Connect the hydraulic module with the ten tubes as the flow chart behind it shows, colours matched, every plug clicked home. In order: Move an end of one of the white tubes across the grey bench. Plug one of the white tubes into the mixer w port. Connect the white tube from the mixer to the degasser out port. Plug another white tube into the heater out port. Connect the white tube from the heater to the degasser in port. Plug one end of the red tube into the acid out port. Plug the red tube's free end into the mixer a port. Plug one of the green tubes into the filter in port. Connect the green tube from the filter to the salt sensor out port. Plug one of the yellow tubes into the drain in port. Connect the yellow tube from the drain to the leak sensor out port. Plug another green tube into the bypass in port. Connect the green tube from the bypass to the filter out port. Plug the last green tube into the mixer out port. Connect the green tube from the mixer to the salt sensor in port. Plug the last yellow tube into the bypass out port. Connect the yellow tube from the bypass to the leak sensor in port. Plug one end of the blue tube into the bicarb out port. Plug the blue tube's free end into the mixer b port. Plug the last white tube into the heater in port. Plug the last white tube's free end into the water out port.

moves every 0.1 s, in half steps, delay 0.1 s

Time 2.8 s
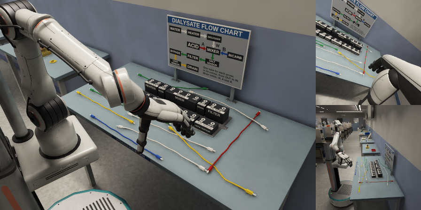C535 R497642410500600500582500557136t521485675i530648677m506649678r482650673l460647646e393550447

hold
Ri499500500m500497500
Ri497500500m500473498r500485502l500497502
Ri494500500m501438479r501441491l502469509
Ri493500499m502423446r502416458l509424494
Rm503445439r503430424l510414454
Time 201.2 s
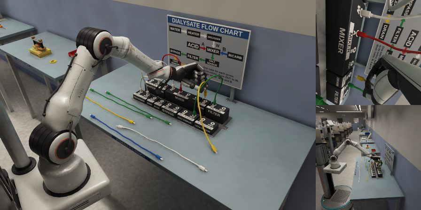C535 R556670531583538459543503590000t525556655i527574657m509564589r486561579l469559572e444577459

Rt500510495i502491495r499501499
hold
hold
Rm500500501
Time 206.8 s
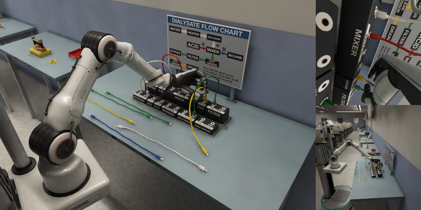C535 R557677530584535459543503590009t524545655i525589657m509562605r486557594l469555585e446581462

hold
hold
hold
hold
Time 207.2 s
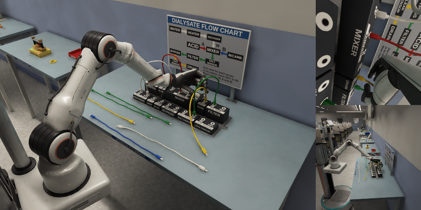C535 R557677530584535459543503590009t525545655i525589657m509562605r486557594l469555585e446581462

hold
hold
hold
hold
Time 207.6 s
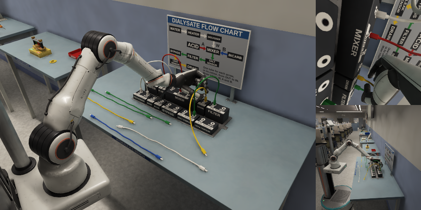C535 R557677530584535459543503590009t525545655i525589657m509562605r486557594l469555585e446581462

hold
R488494504
R474490509
R454482509
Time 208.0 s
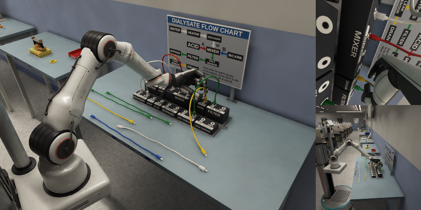C535 R555677531584535459543503590009t525545655i525589657m509562605r486557594l469555585e446581462

R442474498
R435458474
R439452450
R475474459502502500500
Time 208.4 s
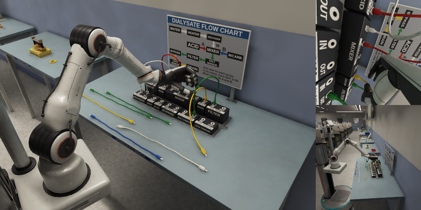C535 R542670529584535459542502591009t525545655i525589657m509562605r486557594l469555585e439574459

R513508478504508498500
R504538486516520494500
R469544479528532489500
R431522458536540485500
